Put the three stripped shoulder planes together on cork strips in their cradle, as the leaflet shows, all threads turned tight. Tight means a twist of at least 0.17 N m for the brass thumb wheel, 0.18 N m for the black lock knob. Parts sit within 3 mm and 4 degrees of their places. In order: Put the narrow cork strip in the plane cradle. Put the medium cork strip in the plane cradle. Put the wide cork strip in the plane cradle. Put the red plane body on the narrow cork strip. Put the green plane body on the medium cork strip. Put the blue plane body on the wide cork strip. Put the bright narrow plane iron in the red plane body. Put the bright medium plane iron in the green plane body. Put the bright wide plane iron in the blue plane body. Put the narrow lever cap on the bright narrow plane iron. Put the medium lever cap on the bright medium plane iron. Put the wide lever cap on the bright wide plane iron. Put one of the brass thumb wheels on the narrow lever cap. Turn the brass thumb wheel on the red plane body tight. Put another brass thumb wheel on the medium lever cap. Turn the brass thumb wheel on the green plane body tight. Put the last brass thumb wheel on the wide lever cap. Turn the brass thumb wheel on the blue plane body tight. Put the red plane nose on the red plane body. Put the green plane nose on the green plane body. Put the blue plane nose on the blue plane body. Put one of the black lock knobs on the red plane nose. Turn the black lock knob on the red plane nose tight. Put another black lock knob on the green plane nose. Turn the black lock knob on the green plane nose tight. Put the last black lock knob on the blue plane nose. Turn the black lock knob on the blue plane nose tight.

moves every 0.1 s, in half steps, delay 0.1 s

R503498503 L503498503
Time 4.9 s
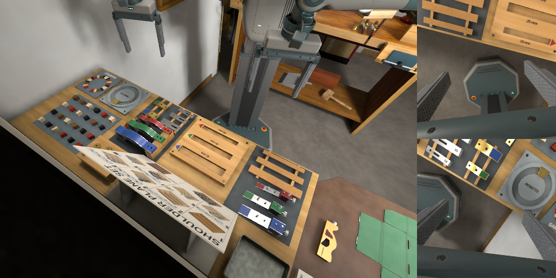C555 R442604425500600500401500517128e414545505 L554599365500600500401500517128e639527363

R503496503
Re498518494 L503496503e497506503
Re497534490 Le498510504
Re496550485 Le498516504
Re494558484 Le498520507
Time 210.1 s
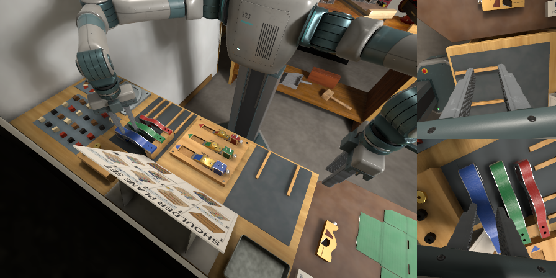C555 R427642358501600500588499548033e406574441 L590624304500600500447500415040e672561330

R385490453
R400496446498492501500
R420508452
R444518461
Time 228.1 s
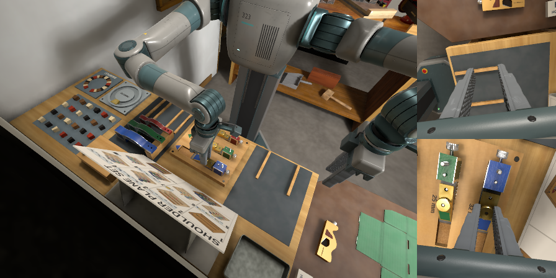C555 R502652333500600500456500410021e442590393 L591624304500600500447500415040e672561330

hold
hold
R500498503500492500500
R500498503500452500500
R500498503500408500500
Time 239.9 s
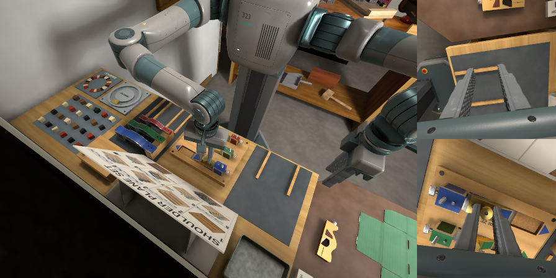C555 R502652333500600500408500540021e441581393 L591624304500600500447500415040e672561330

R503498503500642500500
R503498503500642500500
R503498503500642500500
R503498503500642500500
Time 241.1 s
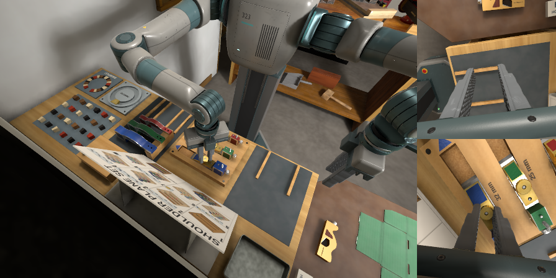C555 R502652333500600501598500519021e442584393 L590624304500600500447500415040e672561330

R501498502500640500500
R500498500500640500500
R500498500500642500500
R501498502498642501500
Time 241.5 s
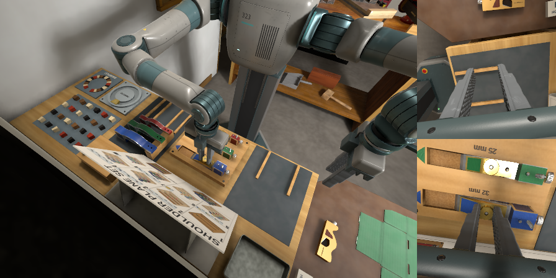C555 R502652333500600501580500440021e442586393 L591624304500600500447500415040e672561330

R501498502498642501500
R501498502498642501500
R501498502500642500500
R501498502500634500500
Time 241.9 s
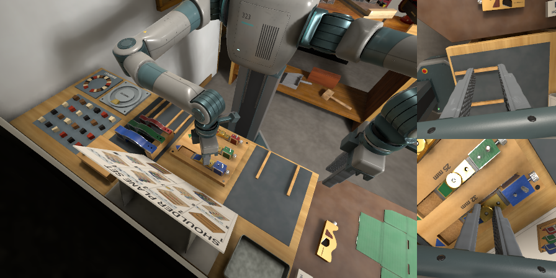C555 R502652333500600500507500400021e442588393 L591624304500600500447500415040e672561330

R500498503500596500500
hold
hold
hold
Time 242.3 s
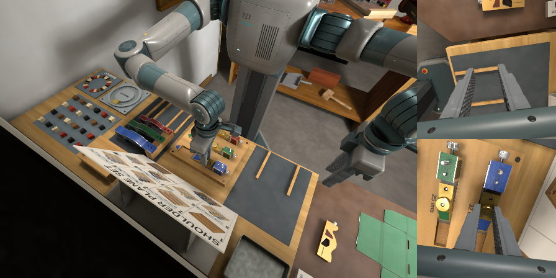C555 R502652333500600500457500410021e442590393 L591624304500600500447500415040e672561330

hold
R500498503500500500510
hold
hold
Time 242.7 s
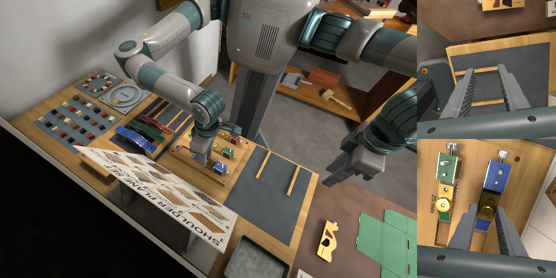C555 R502652333500600500456500410031e442590393 L591624304500600500447500415040e672561330

hold
R500498503500492500500
R500498503500454500500
R500498503500408500500
R500498503500374500500
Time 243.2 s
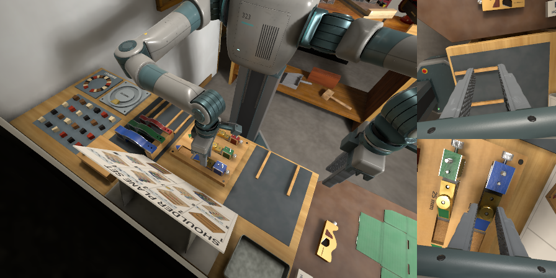C555 R502652333500600500469500405031e442590393 L591624304500600500447500415040e672561330

R498498501500362500500
R500498503499360498500
R500498503499358498500
R500498503499358498500
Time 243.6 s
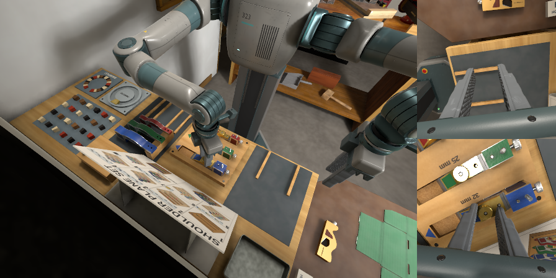C555 R502652333500600500548500412031e442588393 L591624304500600500447500415040e672561330

R500498503500358500500
R500498503500358500500
R500498503500358500500
R500498503499358498500
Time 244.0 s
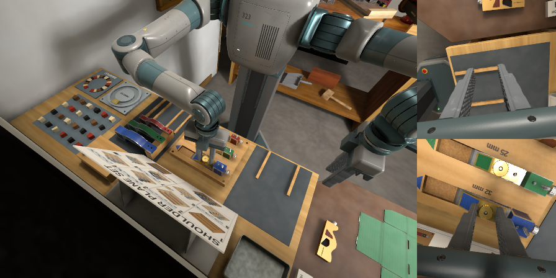C555 R502652333500600501597500478031e442586393 L591624304500600500447500415040e672561330

R500498503499358498500
R498498504499358498500
R500498503500358500500
R500498503500358500500
